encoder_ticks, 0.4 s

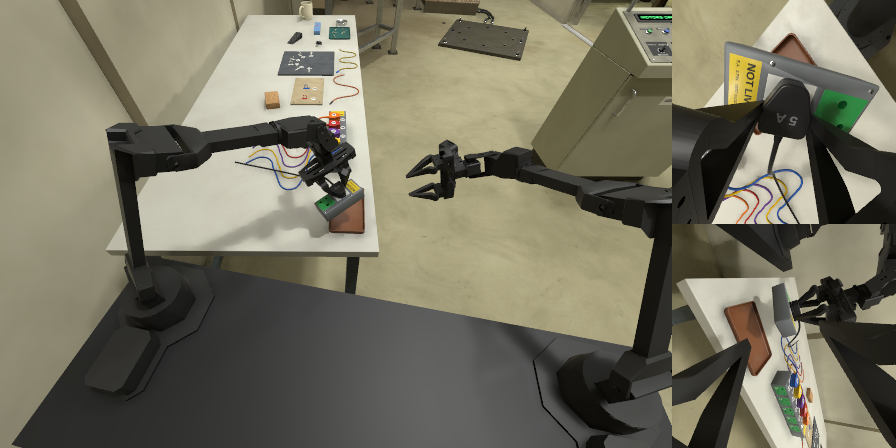R joints 26 35 82 79 73 -22, 449 -70 975, -25 92 -30, -6 30 95, 66. L joints 40 22 83 6 62 82, 430 128 941, 11 -22 -97, -68 69 -24, 39. Camera -133 15 1500, 61 12 -78, 20 -98 0
2341,2447,2977,2941,2882,1797,66,2508,2299,2991,2121,2754,2980,39

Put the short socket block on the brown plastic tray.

2333,2443,2982,2940,2888,1795,66,2516,2361,2899,2063,2838,3246,29
